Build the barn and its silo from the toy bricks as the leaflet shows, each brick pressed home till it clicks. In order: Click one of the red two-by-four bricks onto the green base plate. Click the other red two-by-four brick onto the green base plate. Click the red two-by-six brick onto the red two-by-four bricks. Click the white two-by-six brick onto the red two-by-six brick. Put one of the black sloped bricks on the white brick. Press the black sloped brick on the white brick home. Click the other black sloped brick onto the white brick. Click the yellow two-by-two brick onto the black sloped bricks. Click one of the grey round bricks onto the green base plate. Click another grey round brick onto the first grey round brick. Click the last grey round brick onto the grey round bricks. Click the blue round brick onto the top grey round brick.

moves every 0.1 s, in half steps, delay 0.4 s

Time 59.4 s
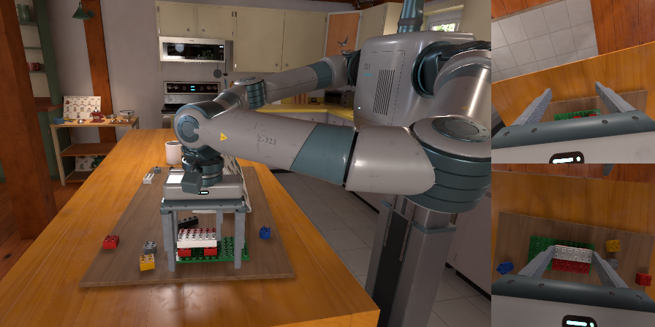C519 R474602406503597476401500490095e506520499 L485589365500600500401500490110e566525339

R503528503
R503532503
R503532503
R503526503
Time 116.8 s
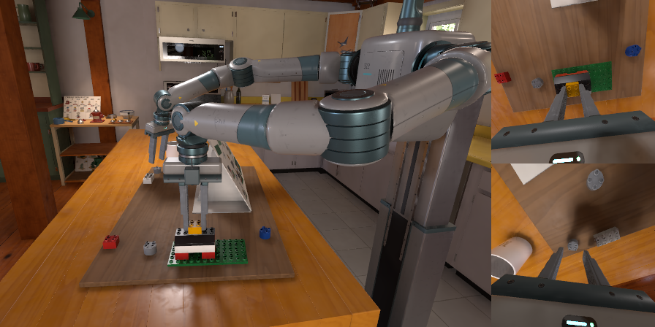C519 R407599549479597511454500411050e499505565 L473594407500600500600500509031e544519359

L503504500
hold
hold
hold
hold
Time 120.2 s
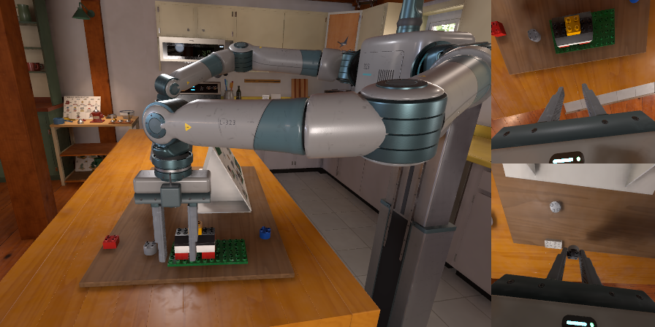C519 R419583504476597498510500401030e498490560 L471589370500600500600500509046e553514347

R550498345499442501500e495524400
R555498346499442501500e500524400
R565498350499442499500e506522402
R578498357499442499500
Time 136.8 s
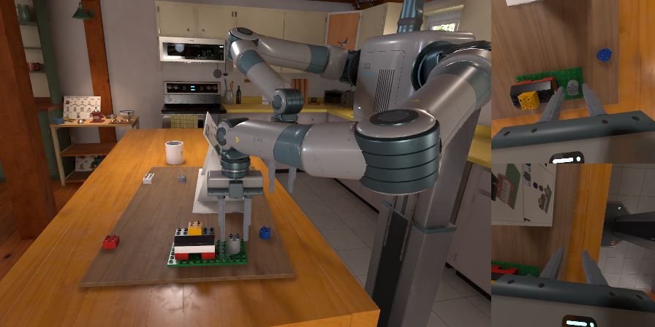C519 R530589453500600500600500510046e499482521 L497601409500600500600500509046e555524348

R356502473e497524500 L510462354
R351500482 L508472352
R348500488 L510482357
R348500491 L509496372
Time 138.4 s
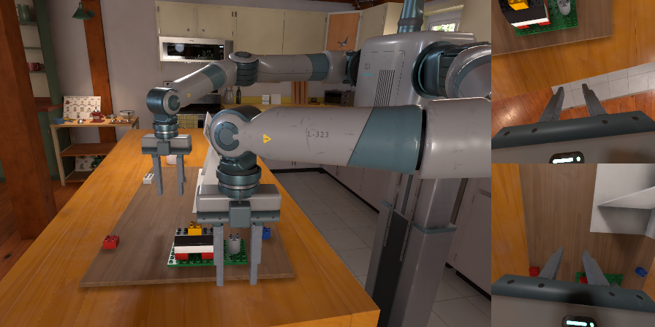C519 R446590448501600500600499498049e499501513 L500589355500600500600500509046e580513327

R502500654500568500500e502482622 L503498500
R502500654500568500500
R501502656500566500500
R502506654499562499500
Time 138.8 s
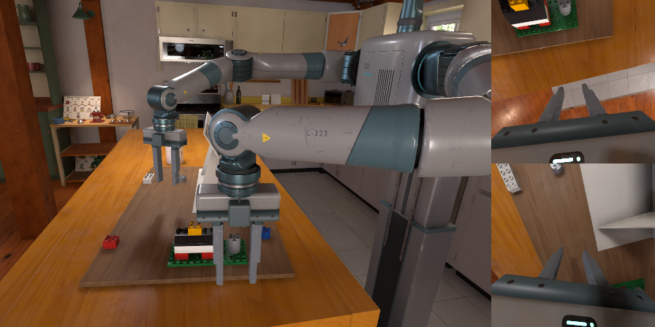C519 R440591473500600500593500463049e496498533 L500589356500600500600500509046e580513327

R503512647500556497500
R502522630501548499500
R501530608501538499500
R502536575500526500500
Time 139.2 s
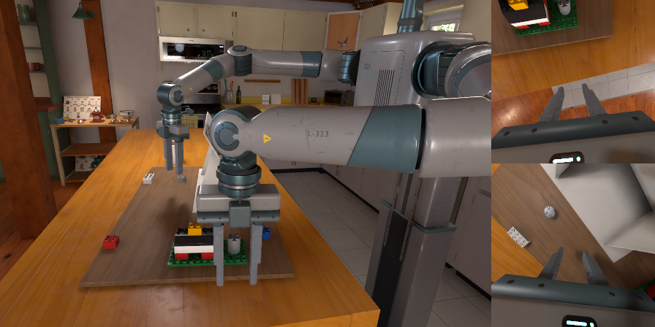C519 R440591498499600500571500430049e497494556 L500589356500600500600500510046e580513327

R502536545500518500500
R504528522
R502518510
hold
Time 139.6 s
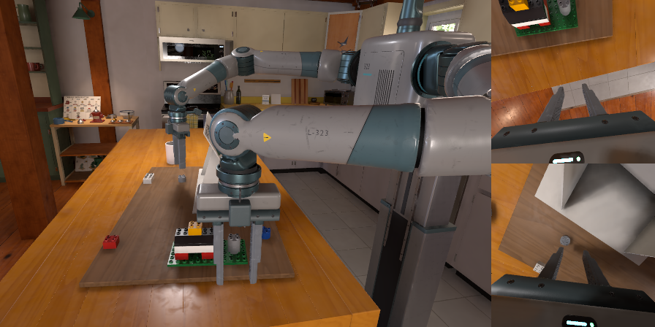C519 R439594521500600500548500412049e501494572 L500589356500600500600500509046e580513327

hold
hold
R504514501500502500500
R503530500e495518482
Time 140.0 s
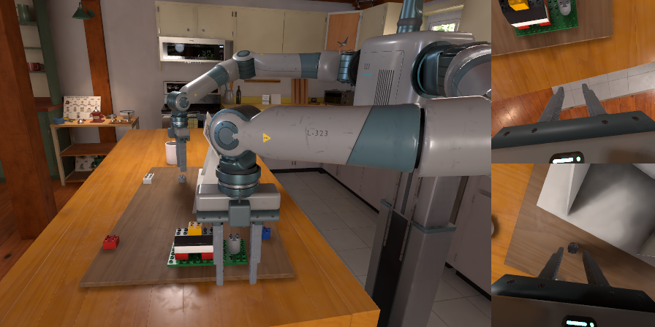C519 R439600526500600500541500409049e502497575 L500589356500600500600500509046e580513327

R501544501
R500546500
R501540501
R503530503
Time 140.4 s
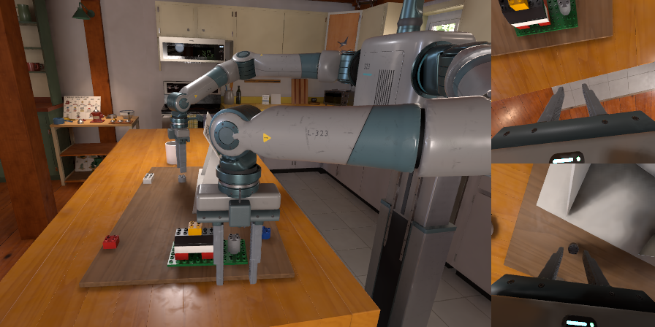C519 R439601527500600500540500408049e502498574 L500589356500600500600500509046e580513327

R503518503
R504508501500500500460
R501502501500500500460
R503498500500500500460
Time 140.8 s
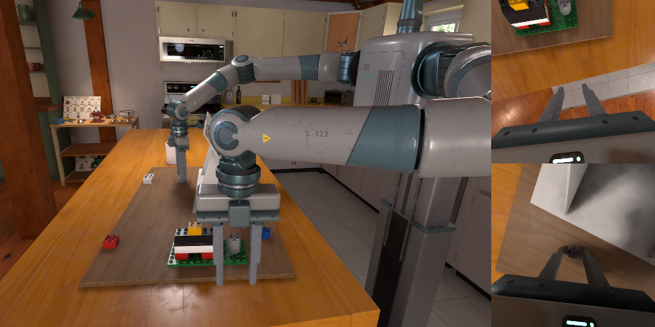C519 R439609527500600500540500408049e501502572 L500589356500600500600500509046e580513327

R501498501500500503490
R501498501500500503490
R501498501500500500490
R503494500
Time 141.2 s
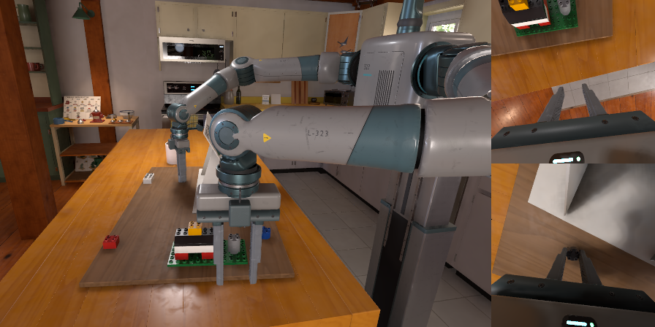C519 R439611527501600500540500408031e501504571 L500589356500600500600500509046e580513327

R504474493
R505450480
R508436442
R512436402
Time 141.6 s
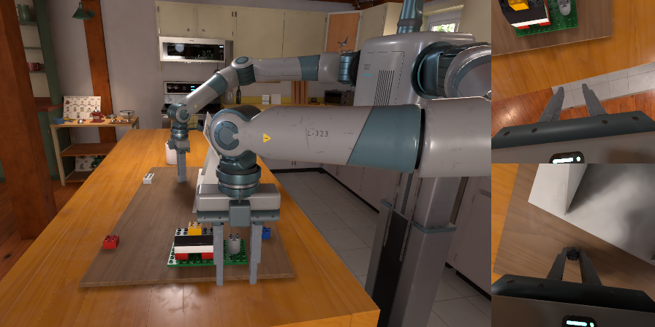C519 R439611527500600500540500408030e501504572 L500589356500600500600500509046e580513327

R513448368
R512462351
R512474345e480496378
R514480344
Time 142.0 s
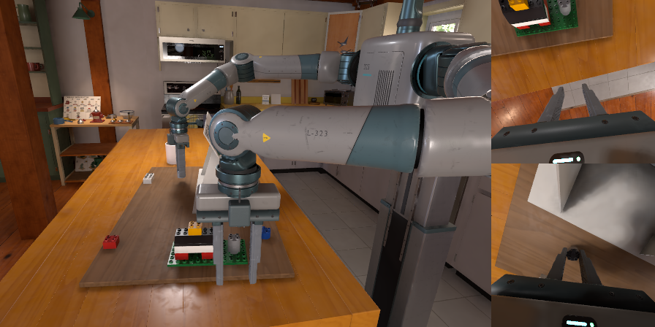C519 R439603521500600500540500408030e501500571 L500589356500600500600500509046e580513327

R515482345
R518484345499498501500
R525482346499494501500
R536482349499486501500
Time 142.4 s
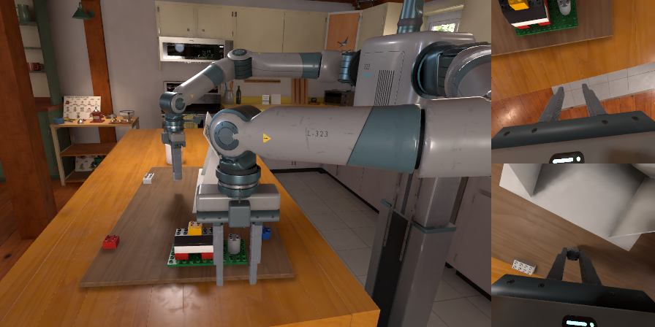C519 R441597496501600500540500408030e497497555 L500589356500600500600500509046e580513327

R551482354499470501500
R565482359499452501500
R581482368499436501500
R594482377499428501500
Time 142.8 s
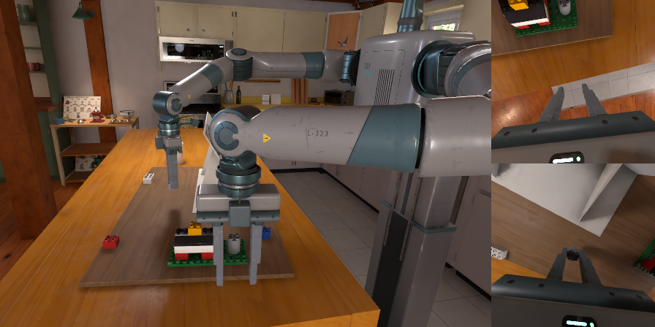C519 R444595470501600500542500409030e496498534 L500589356500600500600500509046e580513327

R607482387500422500500
R617484393500420500500e521490424
R621484399499418499500e523488428
R622486400499420499500
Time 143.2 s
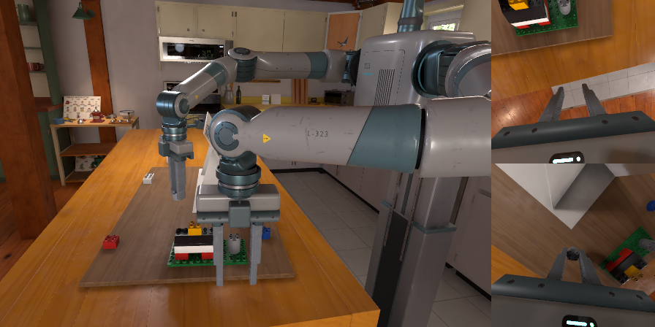C519 R455592446500600500565500424030e498498517 L500589355500600500600500509046e580513327

R621492405499424499500
R615502410500432500500
R599516425500446500500
R580530440499458499500
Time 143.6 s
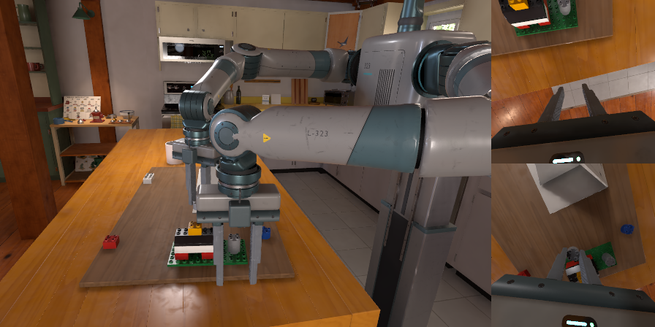C519 R474590427500600500593500462030e502495505 L500589356500600500600500509046e580513327

R551538463499472499500
R526540483499484499500
R511530497
R504516501
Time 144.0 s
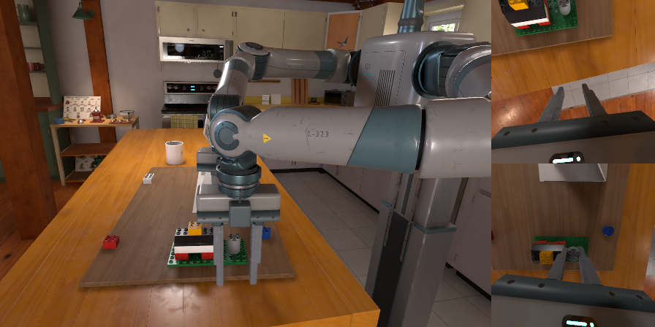C519 R493591412500600500600500499030e506495494 L500589356500600500600500509046e580513327

R501504501499498501500
hold
R503500503
hold
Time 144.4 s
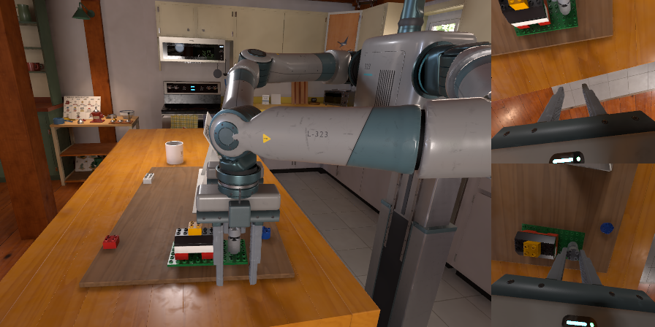C519 R497597409501600500600499509030e509500489 L500589356500600500600500509046e580513327

hold
hold
hold
R502496504
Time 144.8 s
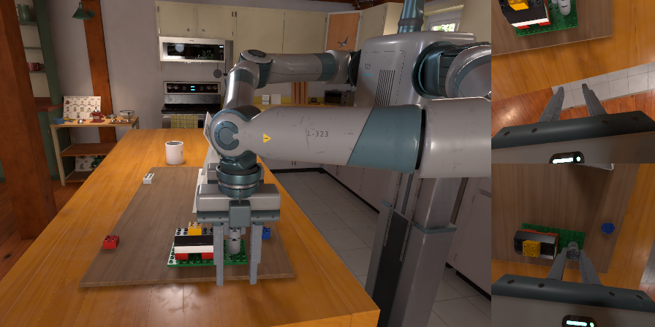C519 R497598409500600500600500510030e509501489 L500589356500600500600500509046e580513327

hold
R502496504
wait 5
R502500504500502500500
R502502504
hold
R502502504
R502504504
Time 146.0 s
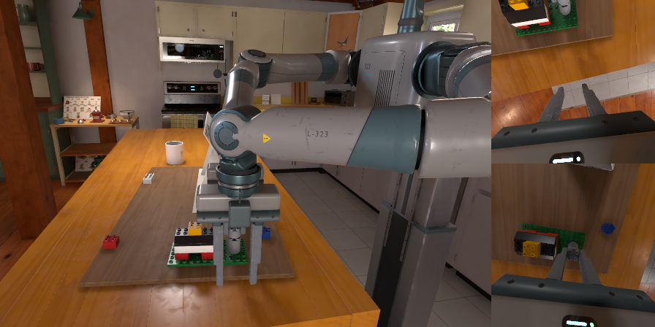C519 R497598409500600500600500510030e509500489 L500589356500600500600500509046e580513327

R502506504
R503510503
R503514503
R503516503
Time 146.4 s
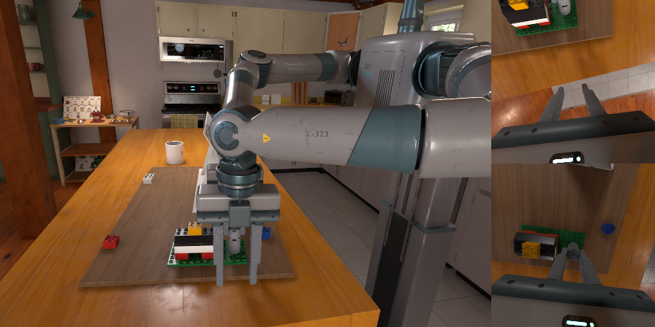C519 R497598409500600500600500509030e509501489 L500589356500600500600500509046e580513327

R503518503
R503514503
hold
R502508504
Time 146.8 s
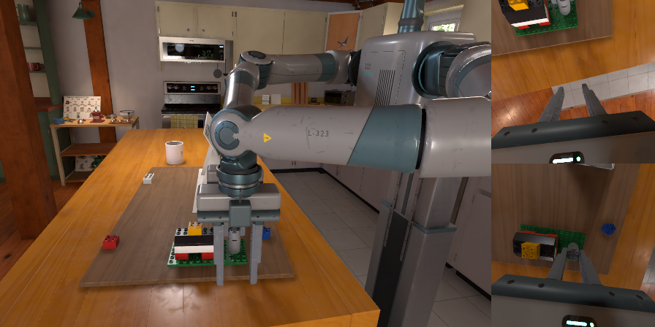C519 R497599409500600500600500509030e509502489 L500589356500600500600500509046e580513327

R502504504
R502502504
hold
hold
